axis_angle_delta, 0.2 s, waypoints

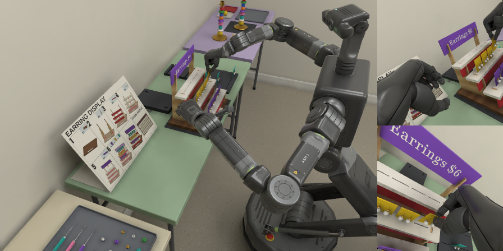R 591 -68 212, 16 1 -99, 99 -5 16, 0, tips 15 39 124, 17 50 125, 7 45 63, -10 43 56, -22 41 51. L 509 292 224, 30 -48 -82, -78 37 -50, 30, tips 15 -25 125, 21 -70 126, 4 -69 125, -13 -70 121, -28 -72 109. Base. Camera 106 1131 977, 34 -68 -66, -89 -45 0

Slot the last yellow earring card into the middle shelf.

right position: 0.0 0.5 -0.9; rotation: 0.87 -0.47 0.15 0.2; gripper: 0.0; thumb: 0.2 1.2 -0.4; index: 0.2 -1.1 -0.4; middle: 0.0 0.0 0.0; ring: 0.0 -0.1 0.0; little: 0.1 -0.1 0.1
left position: 0.0 -0.1 0.0; rotation: 1.00 0.06 -0.07 0.1; gripper: 3.1; thumb: 0.0 0.0 0.0; index: 0.0 0.0 -0.1; middle: 0.0 0.0 0.0; ring: 0.0 0.0 0.0; little: 0.0 0.0 0.0
base: 0.0 0.0 0.0
